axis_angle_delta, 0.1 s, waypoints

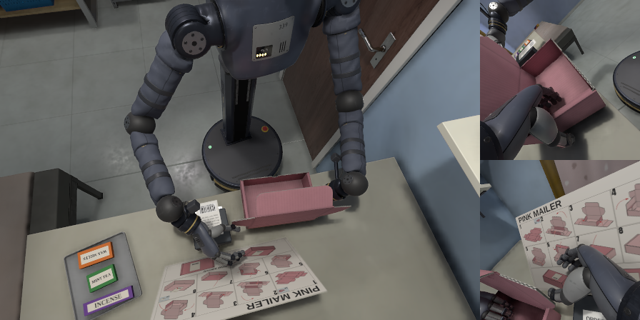R 579 -275 962, 19 85 -50, 97 -22 -1, 52, tips 15 14 125, 21 80 126, 4 81 125, -13 81 121, -27 83 109. L 522 8 838, 2 2 -100, 23 97 2, 73, tips 15 -3 124, 21 -90 125, 4 -91 125, -13 -91 122, -28 -92 108. Base. Camera 634 -320 1739, -35 17 -92, 36 93 4

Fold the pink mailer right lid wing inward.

right position: -2.8 1.1 0.0; rotation: -0.27 0.92 0.28 0.1; gripper: 5.2; thumb: 0.0 0.1 0.0; index: 0.0 0.1 0.0; middle: 0.0 0.0 0.0; ring: 0.0 0.1 0.0; little: 0.0 0.0 0.0
left position: -0.1 0.7 -1.6; rotation: 1.00 0.01 0.07 2.8; gripper: 7.1; thumb: 0.0 0.0 0.0; index: 0.0 0.2 0.1; middle: 0.0 0.4 0.2; ring: 0.0 0.0 0.0; little: 0.0 0.0 0.0
base: 0.0 0.0 0.0
